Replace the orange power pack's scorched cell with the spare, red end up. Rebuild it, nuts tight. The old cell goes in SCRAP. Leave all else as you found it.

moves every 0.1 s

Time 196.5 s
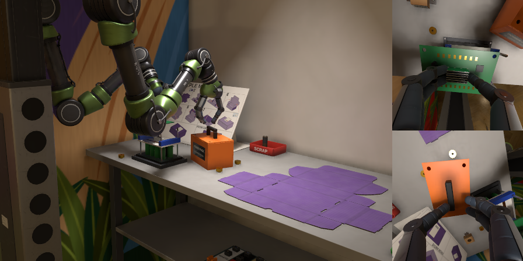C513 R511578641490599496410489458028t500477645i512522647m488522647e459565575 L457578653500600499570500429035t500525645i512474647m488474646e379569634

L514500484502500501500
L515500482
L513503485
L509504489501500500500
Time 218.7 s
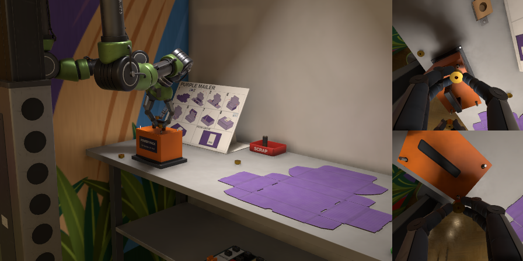C513 R466578627500600500600500495014t500484644i512514646m488516647e442526551 L459579663500600500597500524014t500516644i512485646m488485646e362526626

hold
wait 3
R499500499 L499500500
R499502501 L499502501
R499504502 L499504503
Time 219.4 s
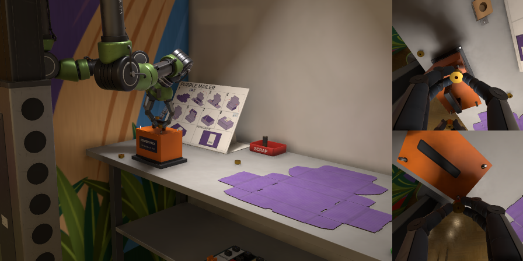C513 R466579627500600500600500495014t500484644i512514646m488516647e442526551 L459579664500600500597500524014t500516644i512485646m488485646e362526626

R499505503 L499505504
R500506503 L499506504
R500506503 L499506503
R500506502 L499507502
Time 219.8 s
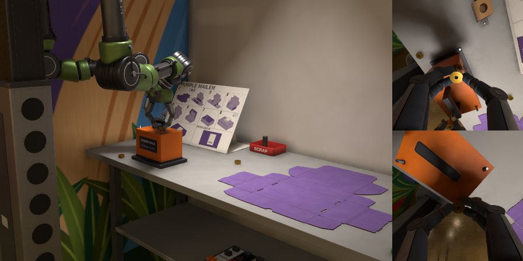C513 R466581628500600500600500495014t500484644i512514646m488516647e442526551 L459581665500600500597500524014t500516644i512485646m488485646e362526626

R499506501 L499507501499500500500
R499507500 L499507500
R499507500 L499507500
R499506499 L499506500
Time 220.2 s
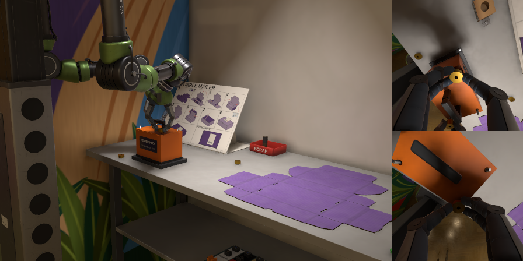C513 R466583628500600500600500495014t500484644i512514646m488516647e442526552 L459583665500600499597500524013t500516644i512485646m488485646e363526626

R499504499 L500504499
L500502499
hold
R499499499 L499499499
hold
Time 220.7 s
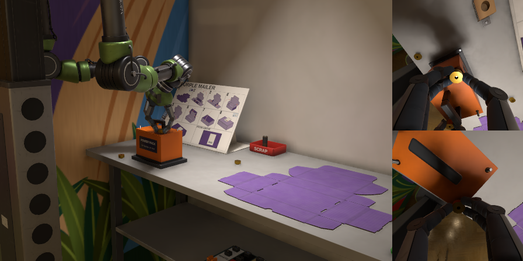C513 R466584628500600500600500495014t500484644i512514646m488516646e442526552 L459584666500600499597500524013t500516644i512485646m488485646e363526627

hold
hold
hold
hold
R499500500501516500500t500511496i500493497 L500500498501520500500t500493497i500507498m500507497
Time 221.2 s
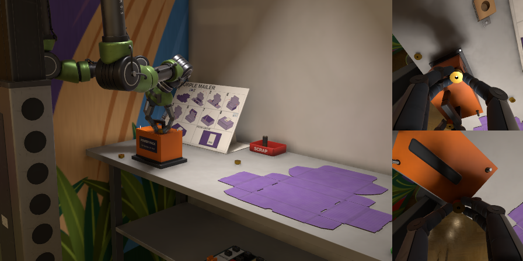C513 R466584628500600500600500495014t500484644i512514646m488516647e442526552 L459584666500600499597500524014t500516644i512486646m488485646e363526626

R499500500501533499500t500508497i500495498m500490496 L500500498501541500500t500499500i500501500m500501500
R500500500501547500500t500507498 L500500498501559500500t500499500
R500500500501554500500i500496499 L500500498500568499500i500501500
R499500500501557500500t500507498m500491497 L501500498500573499500m500501500
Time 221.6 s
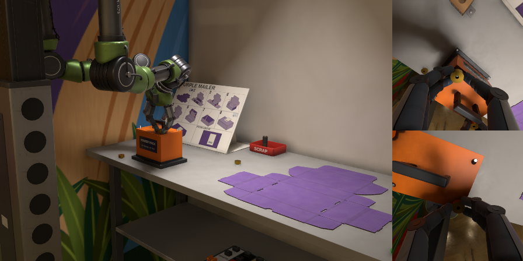C513 R466584629501600500590500455015t500483645i512514646m488516646e439526546 L459584665498600501597502474016t500518645i512485647m488485646e367526628

R499500500501559500500 L501500498499574499500
R499500500501559500500t500507498i500497499 L501500498499575499500
R499500500501558500500t500505498m500493497 L501499498499574499500t500500499i500500499m500498500
R499500501501545500500t500502499i500499499m500497499 L501499498499557499500t500507500i500493499m500491500
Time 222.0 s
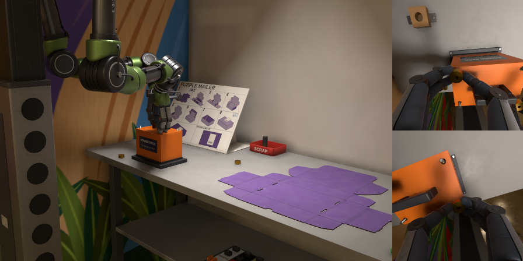C513 R466584629501600500545499411015t500483645i512514646m488516646e434525537 L459584665500600502548501412017t500517645i512483647m488484647e377525635

Rt500499500i500501500m500501500 L501499499499535500500t500509500i500492499m500490500
R499500500501498500500t500498500i500501500m500502500 L501499500499501500500t500506500i500493499m500491499
R498500499500471500500t500496500i500502500m500502500 L500499500500472500500t500502500i500497500m500496499
R498500499500451500500t500495500i500504500m500503500 L499500500500451500500i500500501m500501500
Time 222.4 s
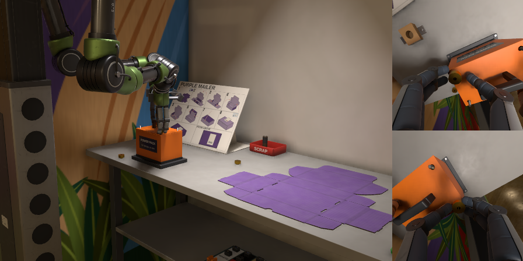C513 R466584629500600500530500405018t500482645i512516646m488518646e434525535 L459584665500600501527500404032t500525645i512476646m488475646e380524636

R498500500500441500500t500495500i500507500m500505500 L499499500500441500500t500500501
R498499500501437500500 L499499500500438499500
R499499500500436500500t500501501i500498501m500497500 L500499500500437499500t500499500i500502500m500502500
R499499499500436501500t500503501 L500499500500437498500t500495500i500505500m500505500
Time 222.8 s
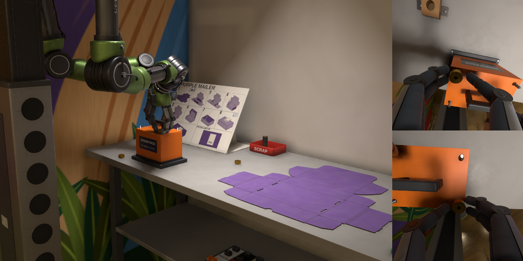C513 R466584629501600500584499446028t500477645i512522646m488522647e438526544 L459584665499600501583501444031t500525646i512477647m488476646e371526631

R499499499500437501500m500495500 L500499500500438498500t500495500i500505500
R499499499500451501500t500505500i500496500m500496500 L500499500500451498500t500495500i500505500m500505500
Rt500505499i500496499m500497499 L501498499t500496500i500504500m500505500
R499499499499501501500t500510496i500491497m500492497 L500499498500501499500t500496499i500504499m500503499
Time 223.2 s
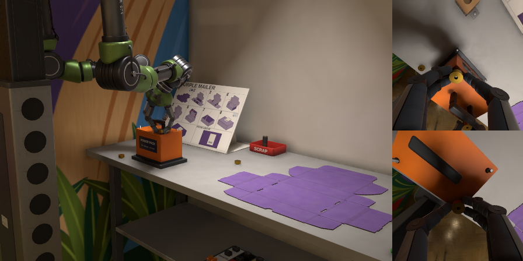C513 R466584628501600501600499497019t500481646i512517647m488517647e442526552 L459584665499600500600501493021t500519645i512481647m488481646e364526627

R499499500499529500500 L500499498500529500500t500491496i500508497m500506497
R500499500500549500500t500508497m500492498 L500499498500549500500t500488495i500511496m500509497
R500499500501559500500t500509497i500492497m500491497 L500499498500559500500t500492497i500508497m500505498
R500499500501563500500t500510497i500492497m500490497 L500498498500563499500t500492497i500509497m500506498
